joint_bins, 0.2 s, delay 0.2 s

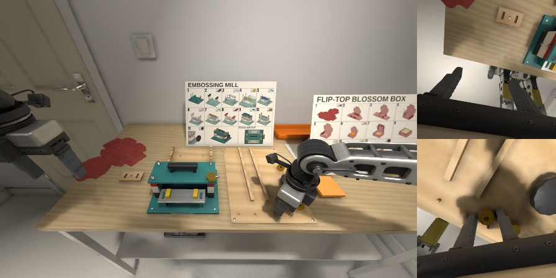R joints 93 61 -110 126 -100 75 21, 341 -227 17, 0 0 -100, 71 -71 0, 38. L joints 105 81 -85 123 103 -105 44, 328 335 191, 0 0 -100, 1 -100 0, 87. Torso joints 355. Base. Head 0 37. Camera 127 0 437, 80 0 -61, 0 -100 0

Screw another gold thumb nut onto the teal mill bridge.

128 128 128 128 128 128 128 88 128 128 128 128 128 128 128 201 128 128 128 128 128 128
